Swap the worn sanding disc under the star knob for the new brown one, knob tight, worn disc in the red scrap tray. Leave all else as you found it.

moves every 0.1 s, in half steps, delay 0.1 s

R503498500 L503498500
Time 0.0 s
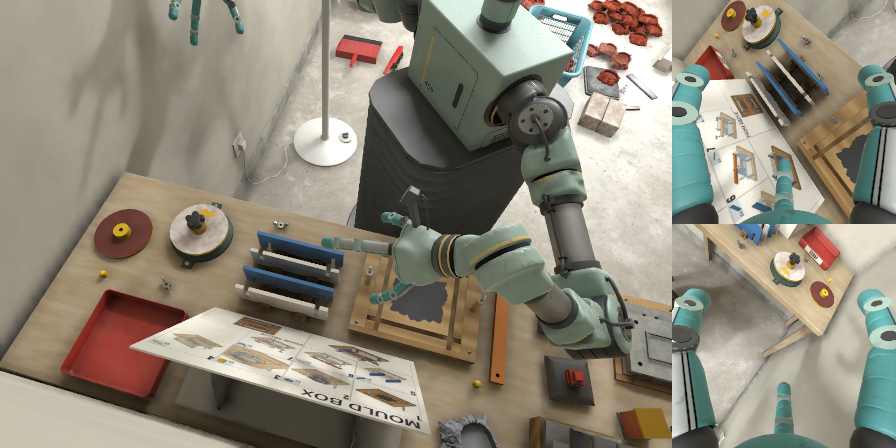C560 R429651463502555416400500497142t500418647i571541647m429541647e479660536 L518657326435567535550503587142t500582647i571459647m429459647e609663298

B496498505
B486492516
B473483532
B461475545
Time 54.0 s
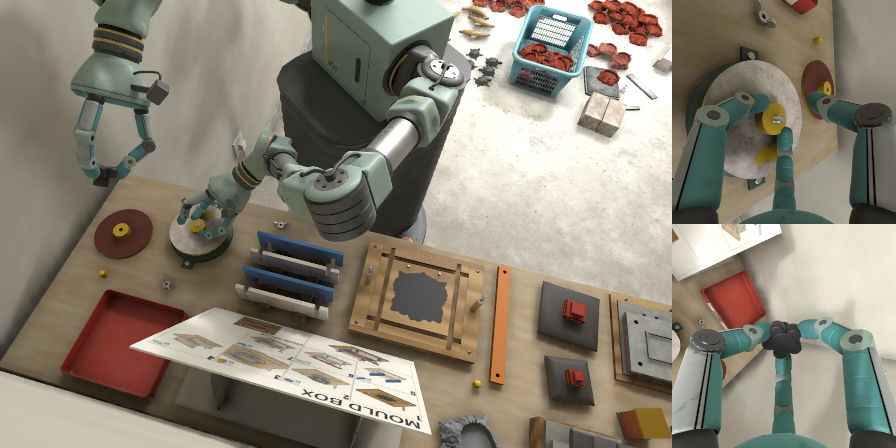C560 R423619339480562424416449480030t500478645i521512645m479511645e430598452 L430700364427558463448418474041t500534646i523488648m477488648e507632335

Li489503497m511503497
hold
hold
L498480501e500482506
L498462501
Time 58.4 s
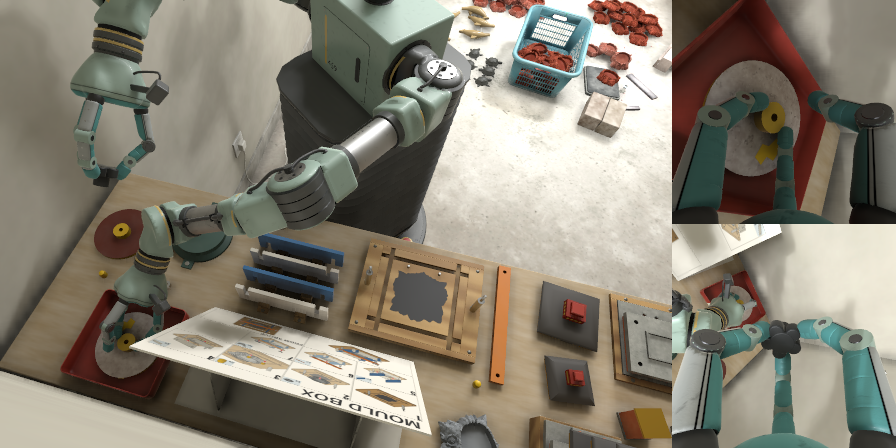C560 R423619339480562424416449481030t500478645i521511645m479511645e430597452 L405703301464557426475418449043t500535646i524488649m476488649e492641345

L482422565500520500500t500502500i507495498m493495498
L470450601500532497500t500498500i504496499m496496499e501460507
Rt500527485i466478474m533479475 L459478631500542497500t500495500m499498499e493472514
L454492647500548497500t500495500i500500499e486482517
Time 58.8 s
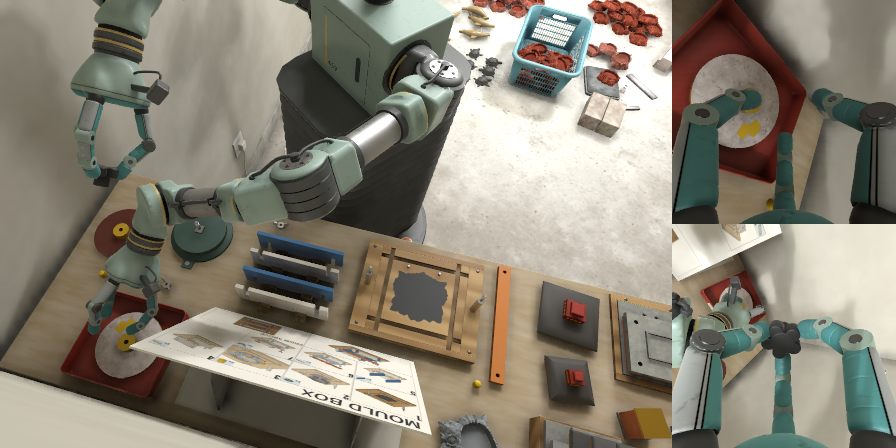C560 R423619339480562424416449480030t500478645i521511645m479511645e430597452 L403692309458557429471418451056t500539647i530483647m470483647e493633345

L452500653503550497500e483488520
L452502653503550497500i499500500
R503496503 L451504656503552497500
L452506653502550499500m501500500
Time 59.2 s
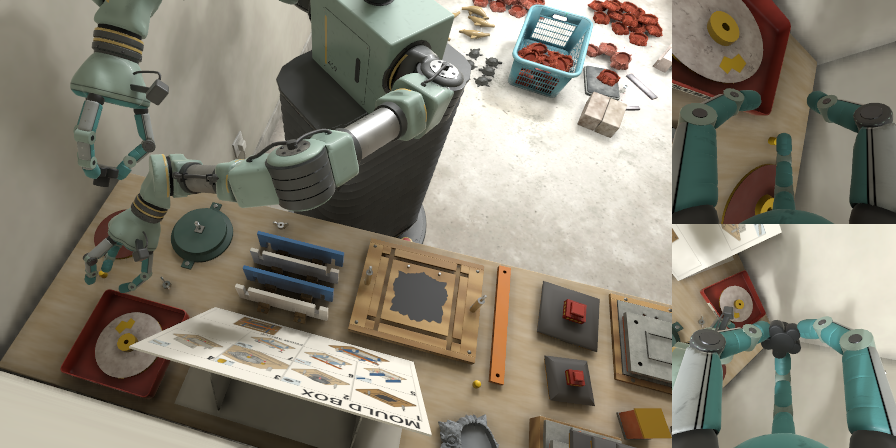C560 R423619339480562424416449481030t500478645i521511645m479511645e430598452 L395692331443558442458419459053t500534646i530483646m470483647e491630348

L455508648502550499500
L457508635502544499500
L467516606502536499500
L478520576502524499500
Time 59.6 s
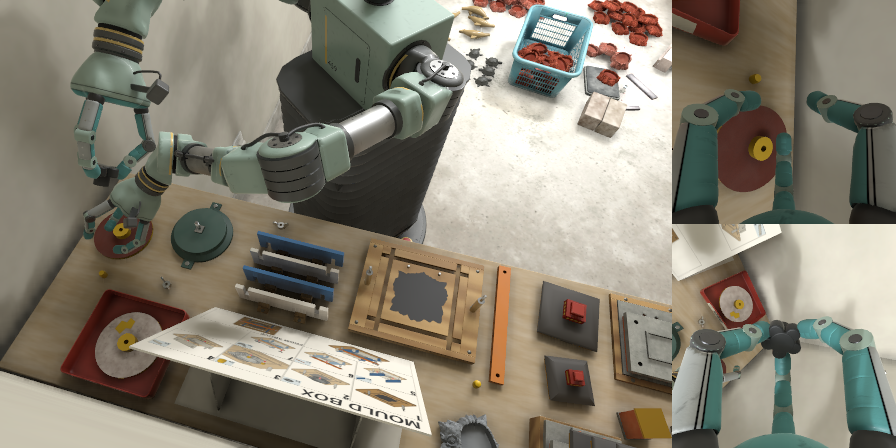C560 R423619339480562424416449481030t500478645i521511645m479511645e430598452 L387693354431559459448420470052t500534646i529483647m471483647e488631351

L489518543502514499500
L495512522
hold
hold
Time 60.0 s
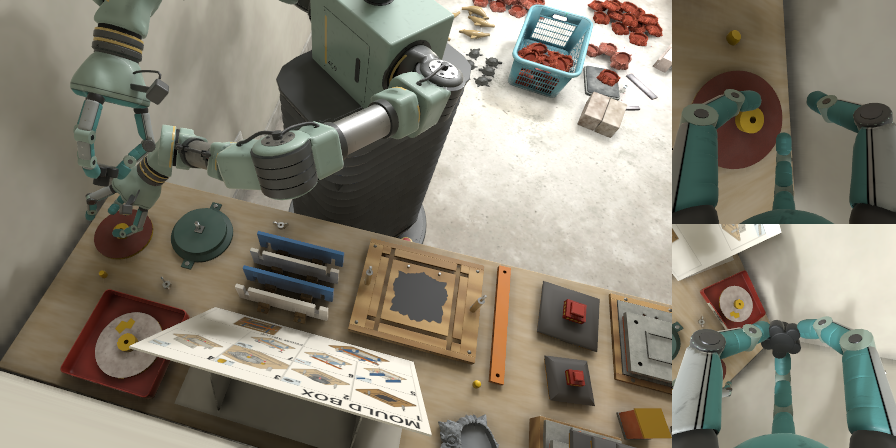C560 R423619339480562424416449481030t500478645i521511645m479511645e430598452 L384696363428560467445420475052t500534646i529483647m471483647e485633354

hold
hold
L503508500
L504520502
L506532500
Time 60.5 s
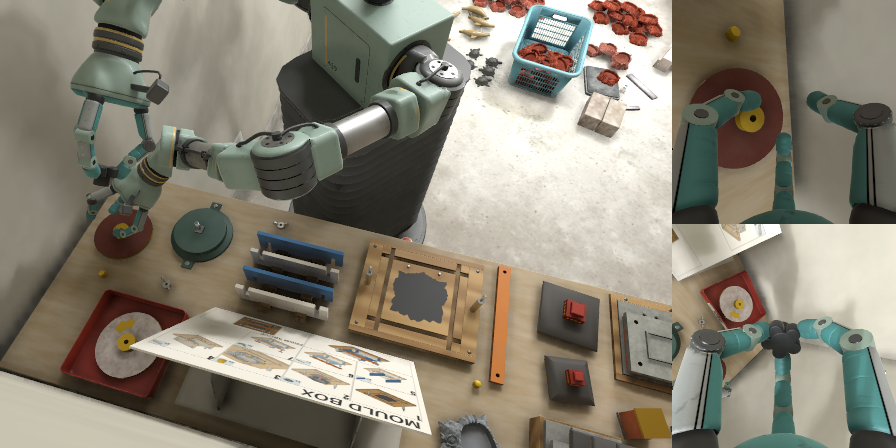C560 R423619339480562424416449481030t500478645i521511645m479511645e430597452 L384697364427560467445420476052t500534646i529483647m471483647e485633354

L506538500
L506540500
L504536502
L504524502
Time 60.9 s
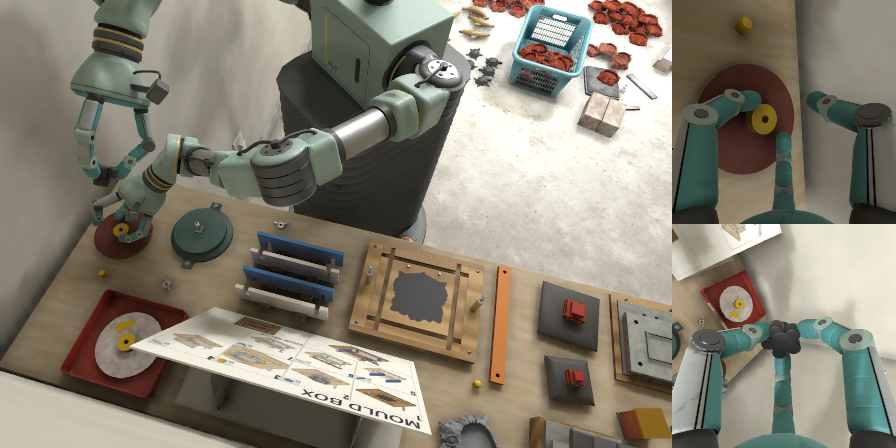C560 R423619339480562424416449481030t500478645i521511645m479511645e430598452 L385703364427560467445420476052t500534646i529483647m471483647e485638353

hold
hold
hold
hold
Li492505500m508505500
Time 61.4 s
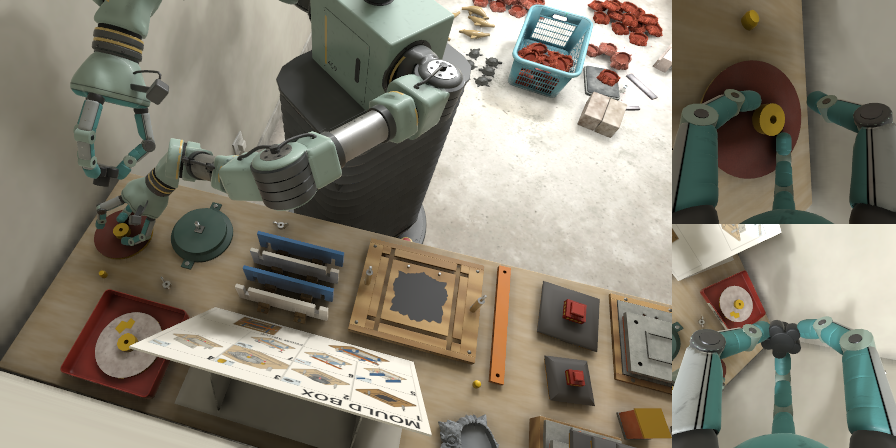C560 R423619339480562424416449481030t500478645i521511645m479511645e430597452 L385706364427560467445420476052t500534646i529483647m471483647e484640353

Li493504501m507504501
Li493504500m507504500
Li492505499m508505499
Li492505499m509505499
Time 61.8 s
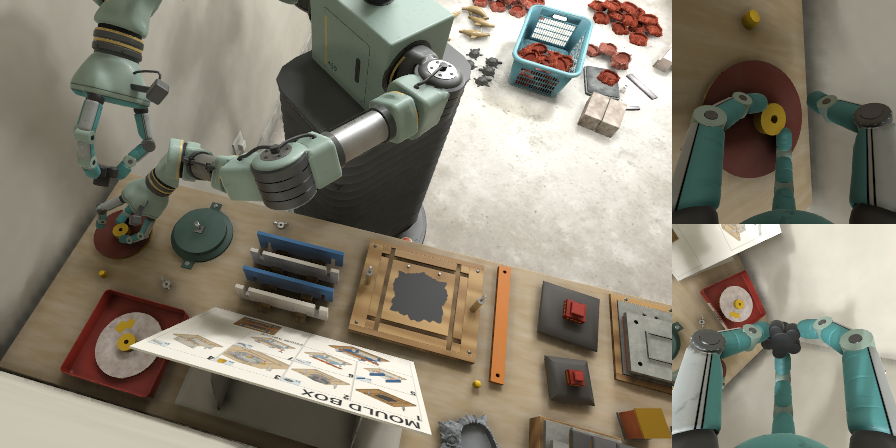C560 R423619339480562424416449481030t500478645i521511645m479511645e430598452 L385706364427560467445420476043t500534646i524486648m476486648e484640353

Li491505499m509505498
Li490504498m510504497
Li490503497m510503497
Li490502497
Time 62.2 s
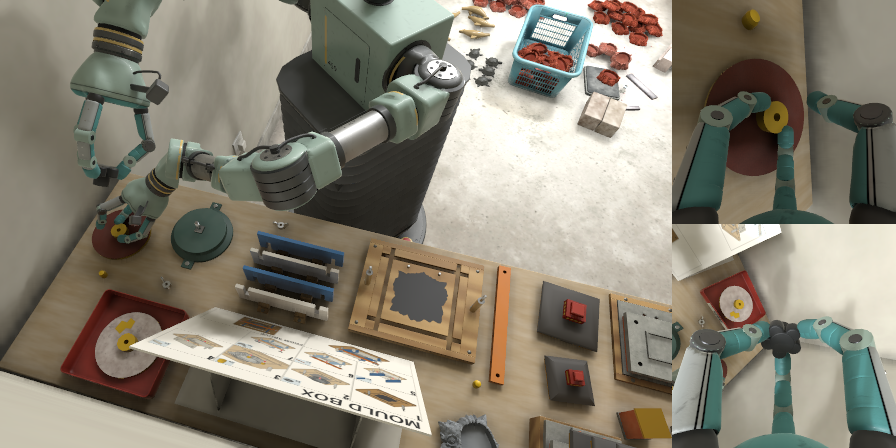C560 R423619339480562424416449481030t500478645i521511645m479511645e430598452 L385706364427561467445420476040t500534646i522490649m478490649e484640353

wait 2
L503482503
L505464503
L515436503
L528416502498500501500
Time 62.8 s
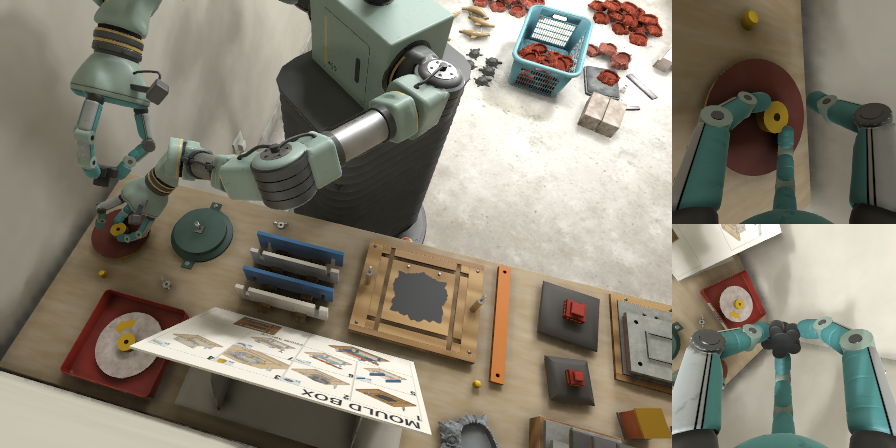C560 R423619339480562424416449481030t500478645i521511645m479511645e430597452 L385705364427561467445420475040t500534646i522489649m478490649e484639353

L551408501
L574412503497500500500e548424470
L599436503e560434460
L619462504e568450453
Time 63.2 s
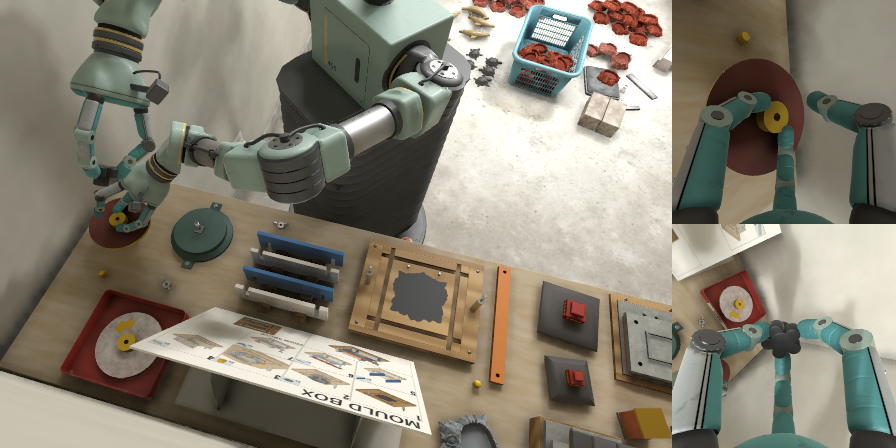C560 R423619339480562424416449481030t500478645i521511645m479511645e430597452 L391692364427560467445420476040t500534646i522489649m478490649e489629350

L634488504
L639498503
L639504503
L632506504
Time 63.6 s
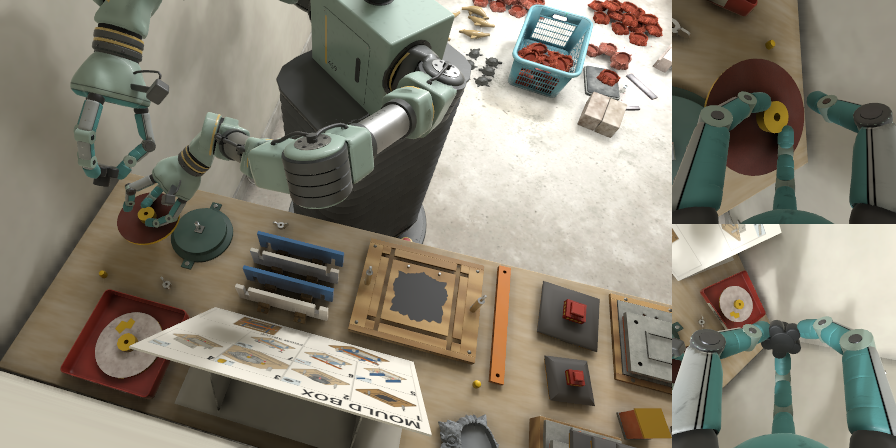C560 R423619339480562424416449481030t500478645i521511645m479511645e430597452 L409688364427560467445420477040t500534646i522489649m478490649e500622342

L612506505
L586504506
L554500505
hold
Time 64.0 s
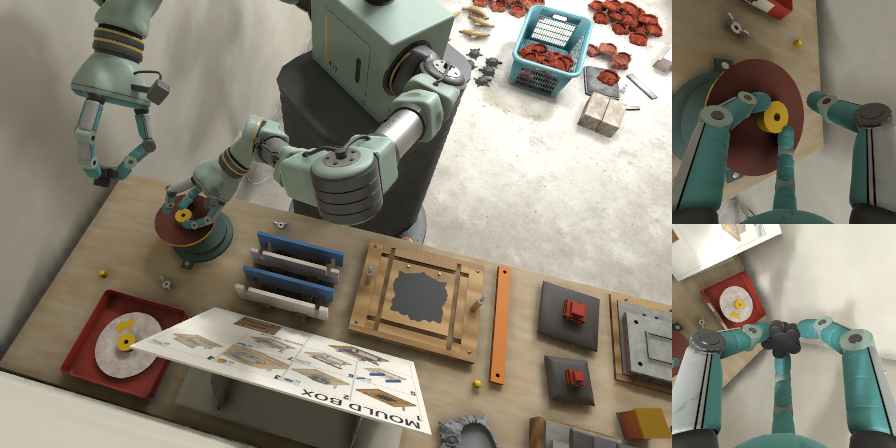C560 R423619338480562424416449480030t500478645i521511645m479511645e430598452 L427689364427560467445420477040t500534646i522489649m478490649e510622336

hold
hold
hold
L501504504
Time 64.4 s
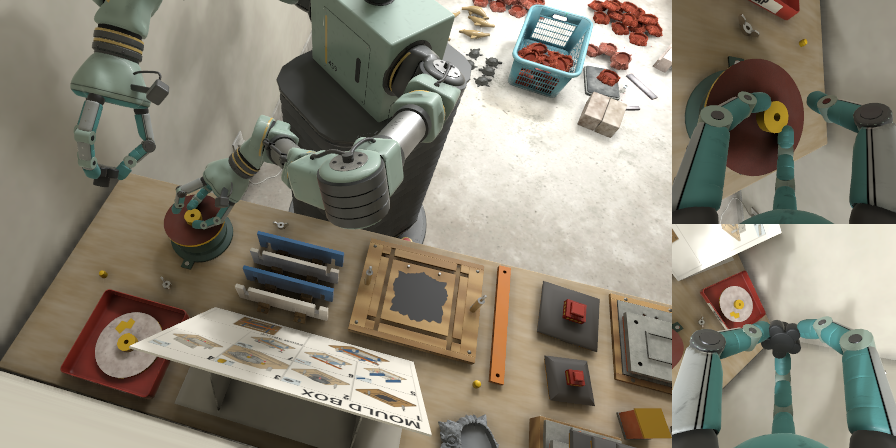C560 R423619338480562424416449481030t500478645i521511645m479511645e430598452 L430690364427560467445420476039t500534646i522489649m478490649e512622335

L501510504
L501518504
L500520503
Rt499527484i467478474m533479476 L500526503
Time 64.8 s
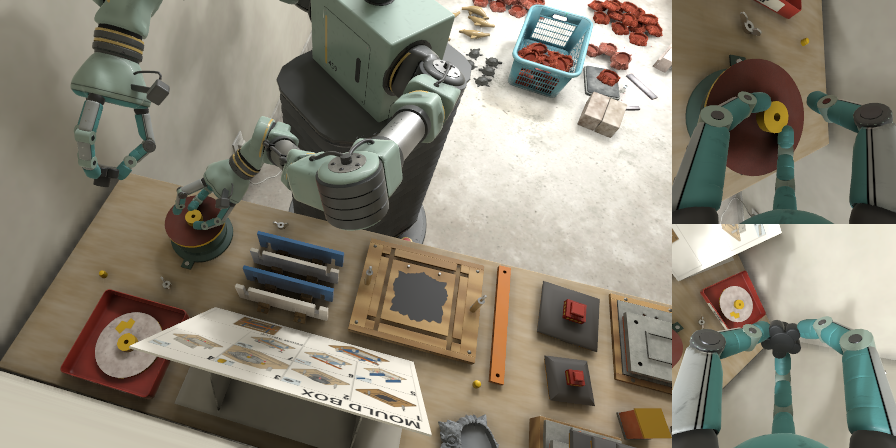C560 R423619338480562424416449480030t500478645i521511645m479511645e430598452 L430691364427560467445420476039t500534646i522489649m478490649e511623335

L501530504
L503532503
L503532503
L503528503
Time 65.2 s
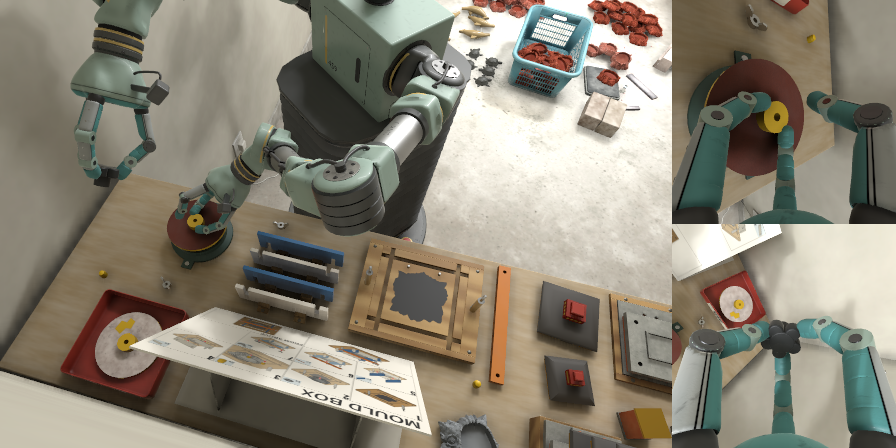C560 R423619338480562424416449480030t500477645i521510645m479510645e430598452 L430696364427560466445420476039t500534646i522489649m478490649e510627335

L500524503
hold
hold
hold
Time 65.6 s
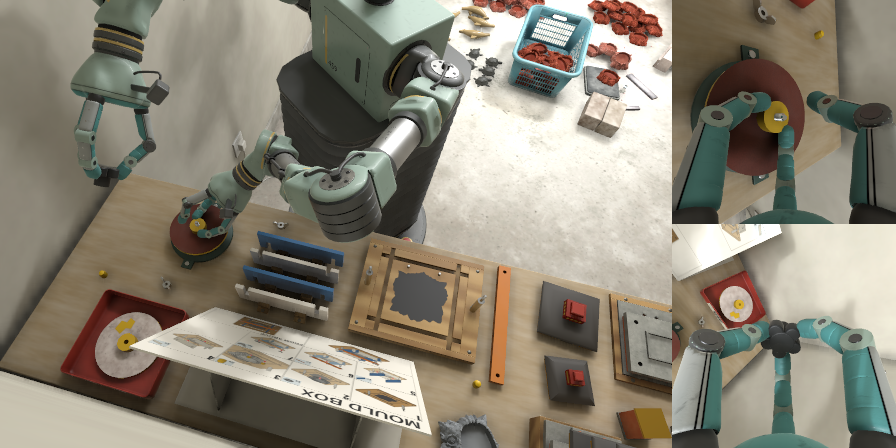C560 R423619338480562424416449480030t500477645i521510645m479510645e430598452 L430700364427560467445420476039t500534646i522489649m478490649e509631334

L503498503
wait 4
Li495501499m505501499
L501494502i500499500m500499500
L501474502t500502500i501499500m499499500
L503446500t500503500i502498500m498498500
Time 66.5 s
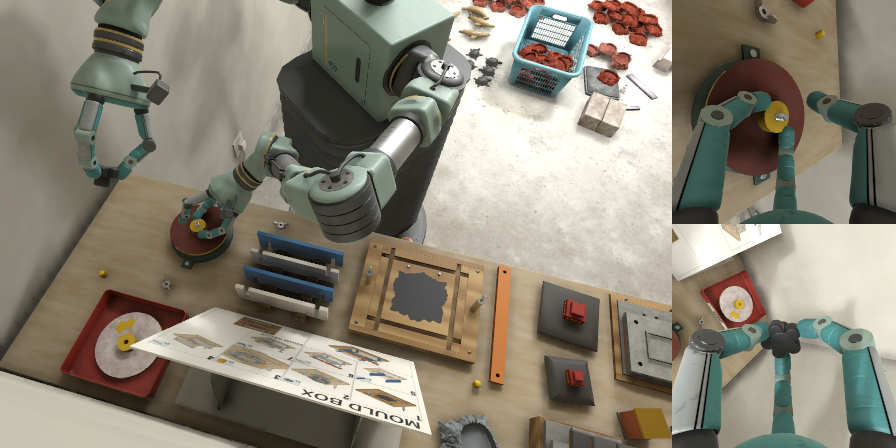C560 R423619339480562424416449481030t500477645i521510645m479510645e430598452 L430700364427560467445420476040t500534646i523490649m477490649e509631334

L511410491t500505500i503498499m497498499
R502500506500498500500 L523386478500496500500t500505500i507495499m493495499
R503518513510496499500 L548374452498492501500t500502500i507494498m493494498
R507546523521492498500 L570372425500488503500t500498500i504496499m496496499
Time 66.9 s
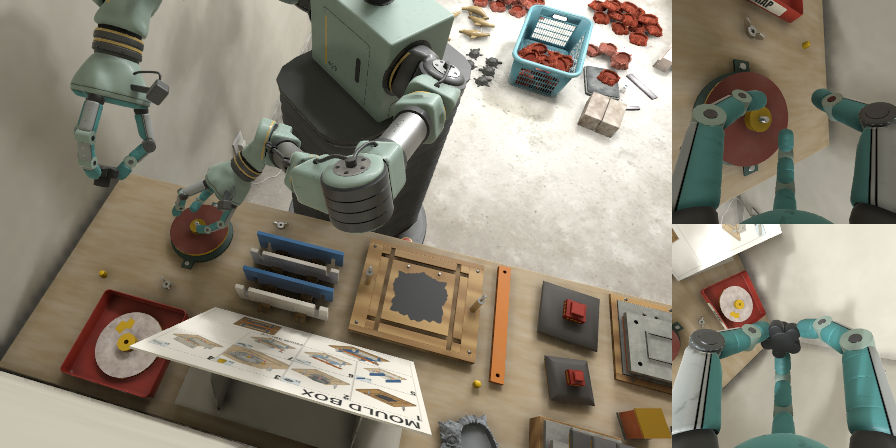C560 R423619339481562424416449480030t500477645i521510645m479510645e430598452 L432688362428560466445420476052t500539647i528486648m472486648e513623334

R509586539541486496500 L589376404500484503500t500495500i501498499m499498499
R513620552556480495500 L598380393500484503500t500495500
R516646565570476493500 L602384388500482503500e676460485
R517660572577472492500 L605386388500482503500
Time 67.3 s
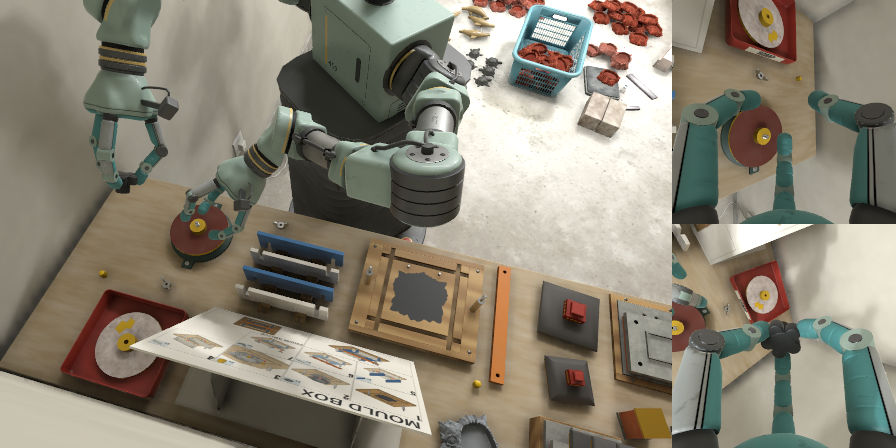C560 R424632344487577437417456465030t500477645i521510645m479510645e429599451 L445670347430559460448419472053t500535647i530483647m470483647e534611330

R519670575582472491500 L600388392500482503500
R519672575582472491500 L594394400500484503500
R520670570577474492500 L578414419500488503500
R516664562567476493500 L558434438498490501500
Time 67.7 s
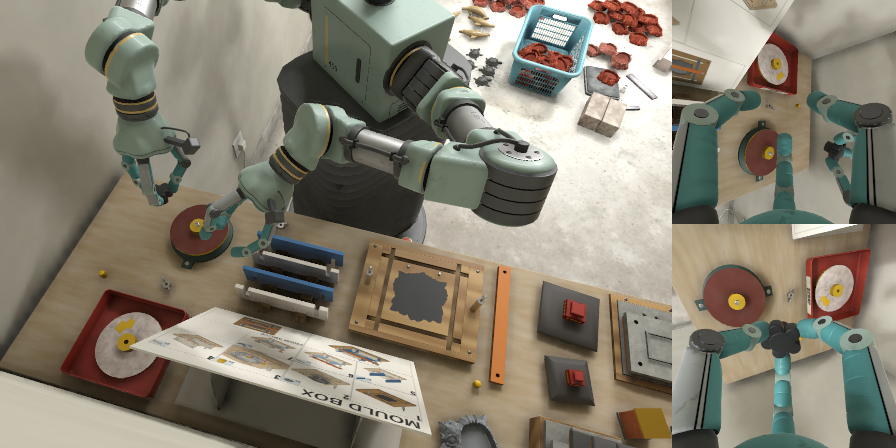C560 R426655354496595468422477442030t500477645i521510645m479510645e431606444 L458655332432558455451419468052t500534647i530483647m470483647e560609329

R513648547550482494500 L537458463m501500500
R507632533531488497500
R504608520517494499500
R503586513 L501494502
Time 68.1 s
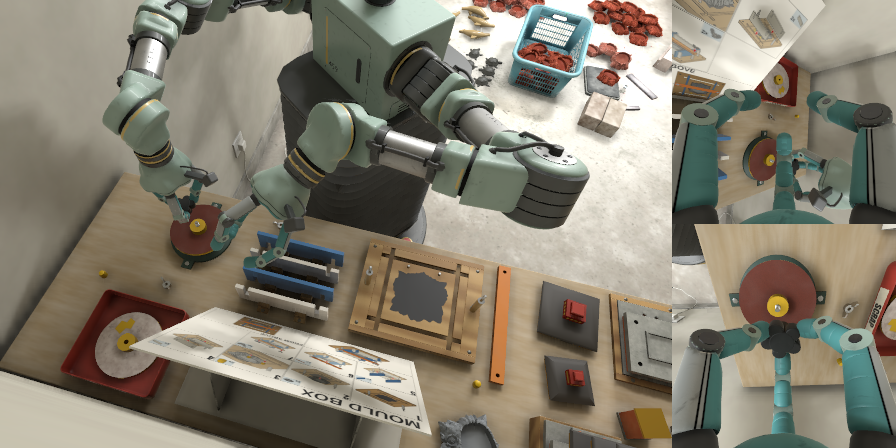C560 R429679362501600497428499430030t500477645i521510645m479510645e433617435 L465647324434558452453418466052t500534647i530483647m471483647e571610330

R504554507
hold
R501510504
R500502503
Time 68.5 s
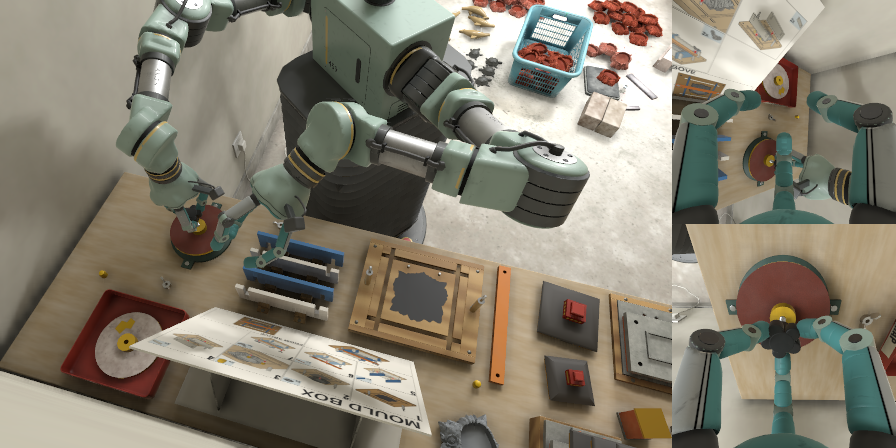C560 R429691364502600501429502429030t500477645i521510645m479510645e432623434 L465647324434557452453418466052t500534647i530483647m471483647e571610330

hold
Rt499528484i466480474m532479477
hold
hold
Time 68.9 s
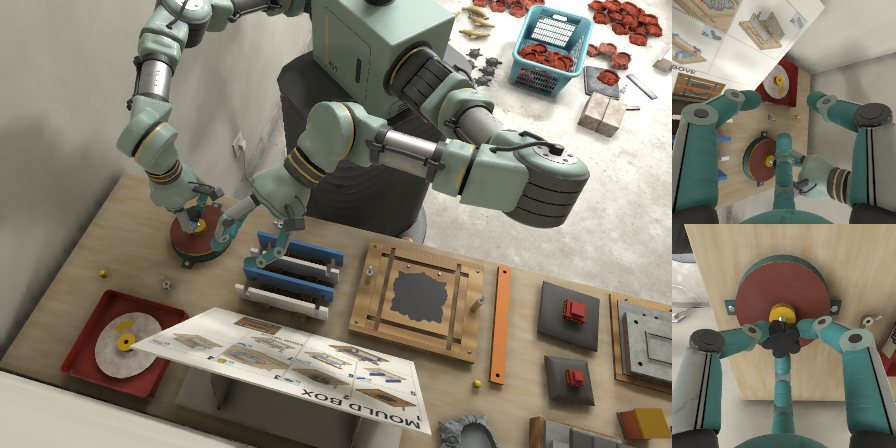C560 R429691364502600501429502429030t500477645i521511645m479510645e432623434 L465647324434557452453418466052t500534647i530483647m471483647e571610330

R501502504499500498500
R502508506496500498500
R502514506
R501518504
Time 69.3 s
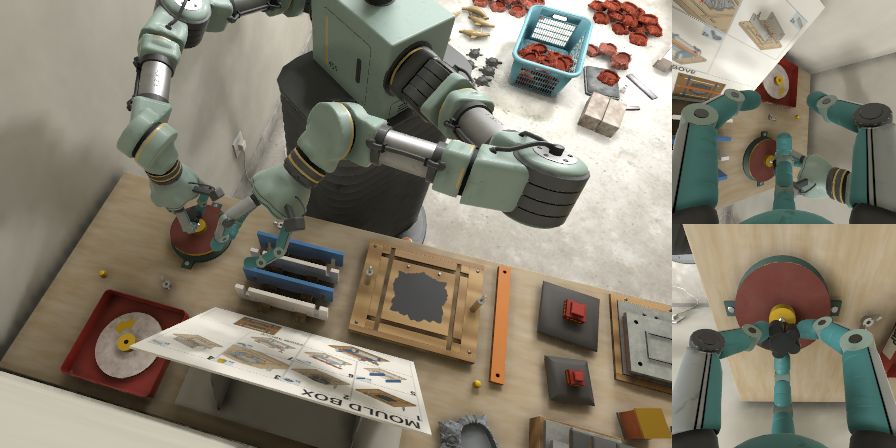C560 R429692364502600500429501429030t500477645i520511645m479510645e432623434 L465647324434557452453418466052t500534647i530483647m471483647e571610330

R501518504499500498500
R501518504499504498500
R501512504500522500500
R501506504500548500500
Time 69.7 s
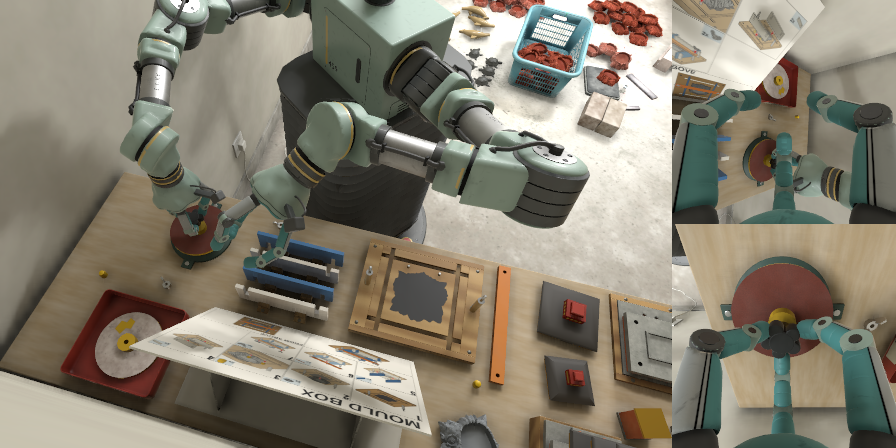C560 R429695364503600499429501430030t500477645i520511645m479510645e430625434 L465647324434557452453418466052t500534647i530483647m471483647e571610330

R500500506500586500500
R500500506500620500500
R500500506500644500500
R502498506498656501500
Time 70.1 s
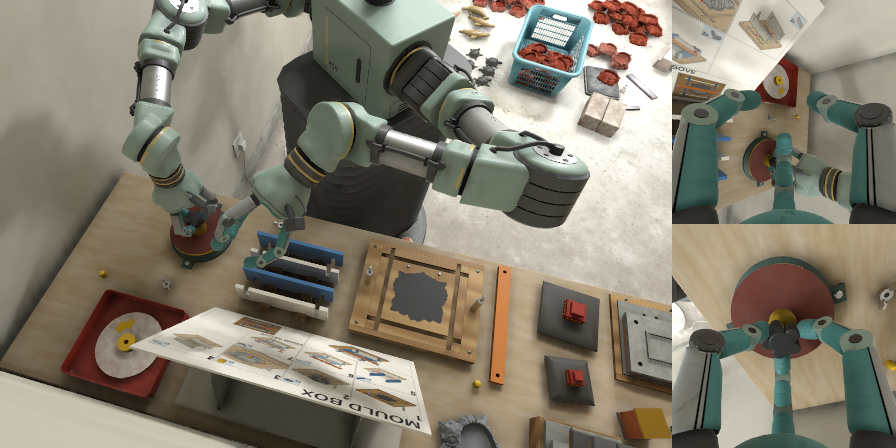C560 R429696364502600499406502467030t500477645i521511645m479510645e430625435 L465647324434557452453418466052t500534647i530483647m471483647e571610330

R502498506498660501500
R502498506498662501500
R502500506497662500500t499528484i468479475m533479476
R504500505497662500500
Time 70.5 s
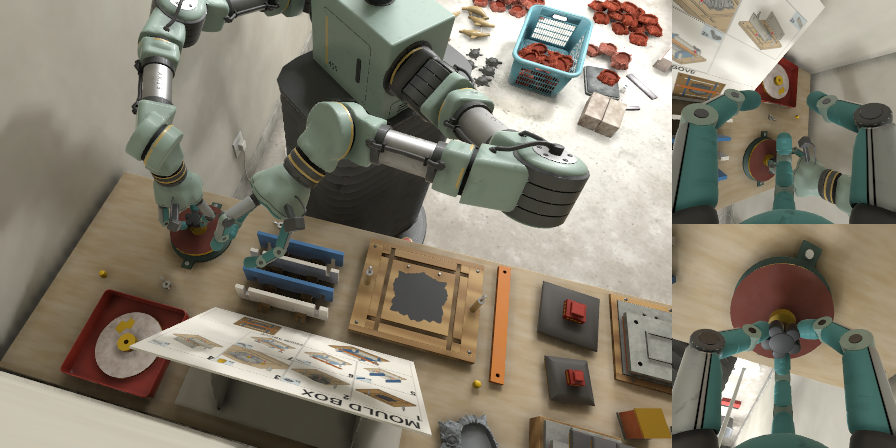C560 R429696364500600498407501537030t500478645i521511645m479510645e429625436 L465647324434557452453418466052t500534647i530483647m471483647e571610330

R504500505498662501500
R503498503500662500500
R504498502500662500500
R504500502500662500500
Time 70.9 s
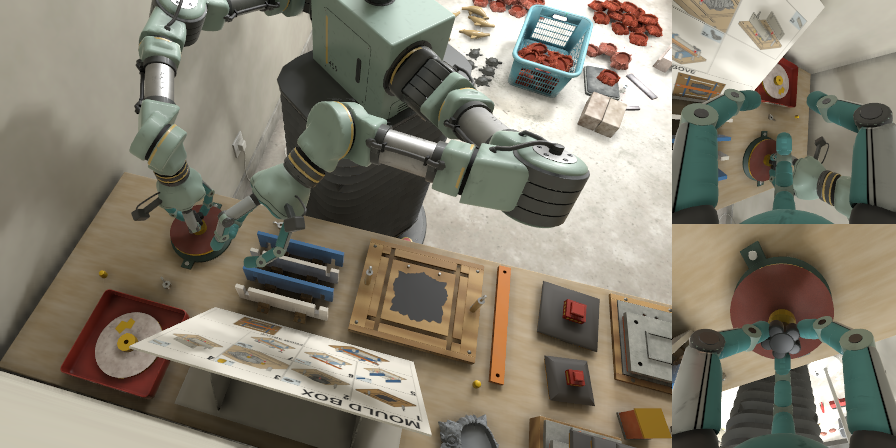C560 R429696365498600498475501597030t500478645i521511645m479510645e429624436 L465647324434557452453418467052t500534647i530483647m471483647e571610330

R503500500500662500500
R503500500500664500500
R503500500501664502500
R502498499501664502500
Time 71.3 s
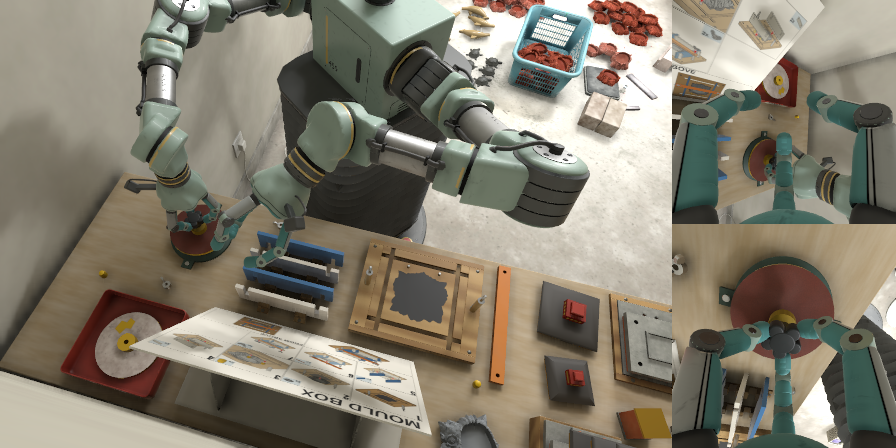C560 R430696365498600500556501583030t500478645i521511645m479511645e430624435 L465647324434557452453418467052t500534647i530483647m471483647e571610330

R500500500501662502500
R500500500500662500500
R500500500500662500500
R498498501500662500500
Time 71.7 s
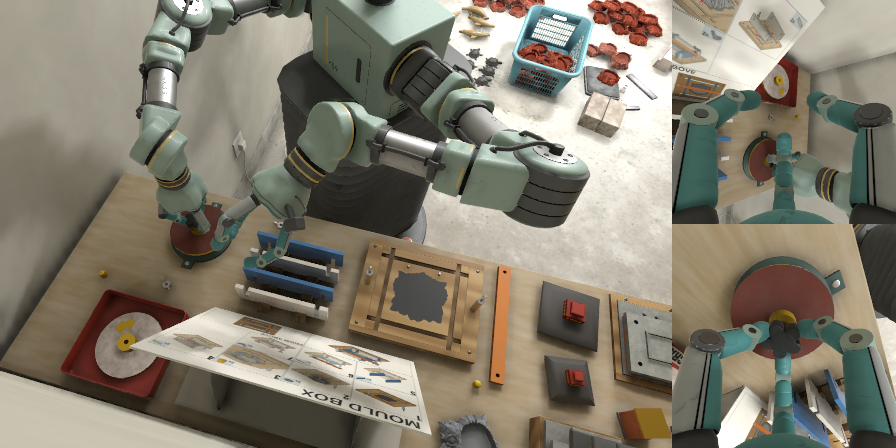C560 R430696364499600502599501513030t500478645i521510645m479511645e432625433 L465647324434557452453418466052t500534647i530483647m471483647e571610330

R498498501500662500500
R498498501500664500500e508502491
R497500503500664500500
R497498503500664500500
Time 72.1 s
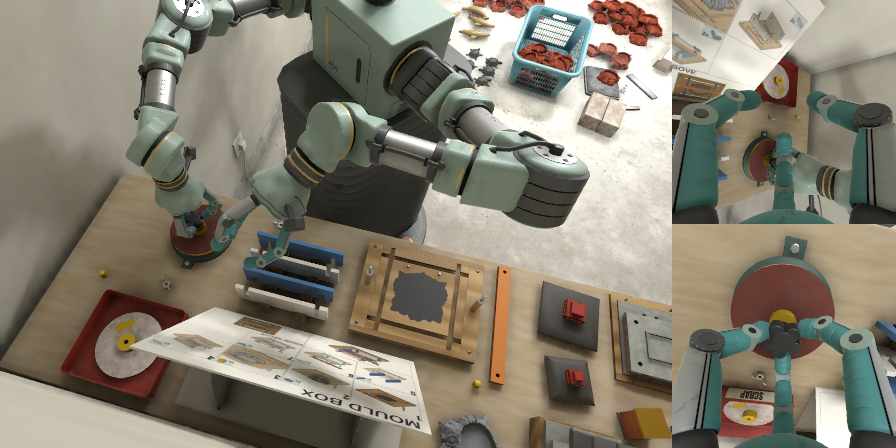C560 R430696364500600502576501435030t500478645i521510645m479511645e432626433 L465647324434557452453418466052t500534647i530483647m471483647e571610330

R497500503500662500500
R497500503500654500500
R498500504499616498500
R498498504499570498500
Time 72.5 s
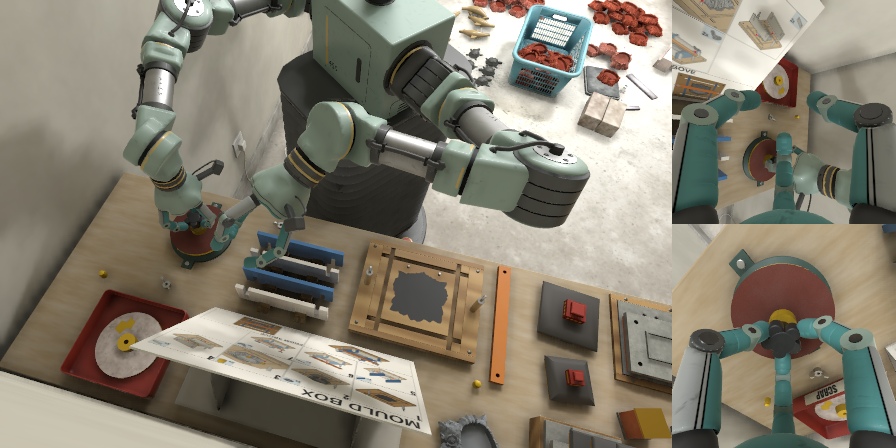C560 R429696364502600501504501400030t500477645i521510645m479510645e432625433 L465647324434557452453418466052t500534647i530483647m471483647e571610330

hold
hold
hold
hold
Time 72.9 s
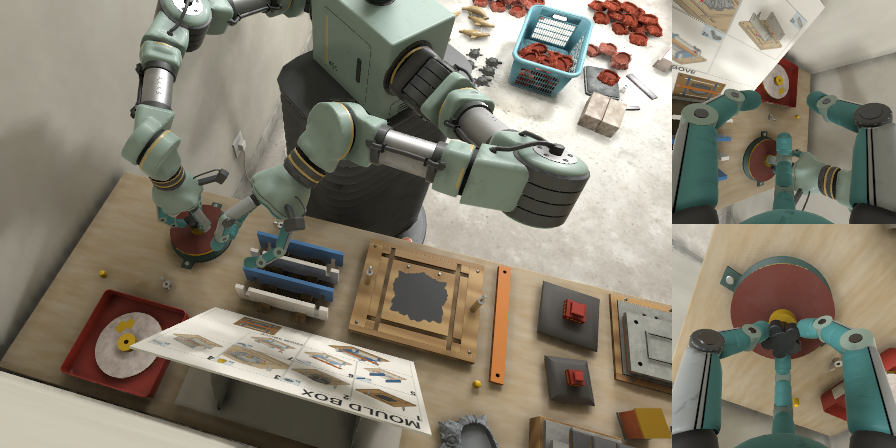C560 R429696364502600501483501401030t500477645i521510645m479511645e432625433 L465647324434557452453418466052t500534647i530483647m471483647e571610330

R501498504500498500500t499522489i473484483m525483484
R501498504500494500500t500508497i490494496m509494496
R501498504498484501500t500499500i501500500m499500500
R502496506498466501500t500498500i501501500m499501500
R502496506498430501500t500497500i502501500m498501500
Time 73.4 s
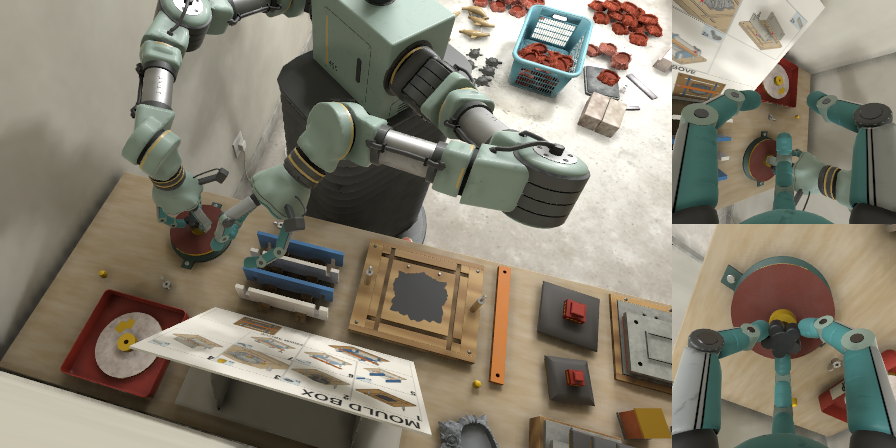C560 R429696364502600501487501401034t500476646i523512646m477511646e432625433 L465647324434557452453418466052t500534647i530483647m471483647e571610330

R502496506498392501500t500496500i503501500m497502500
R502496506497364503500t500494500i505502500m496503500
R502494506497350503500t500494501i504503500m496503501
R501496504498346501500t500497501
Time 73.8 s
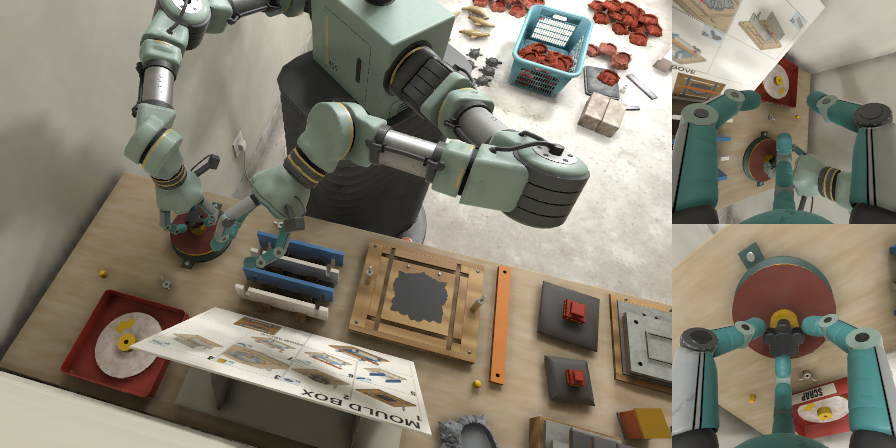C560 R429696364501600500539500408044t500470646i527514646m474514646e431624434 L465647324434557452453418466052t500534647i530483647m471483647e571610330

R501496504498344501500m499502501
R500496503500344500500
R503498503500342500500
R501498504500342500500
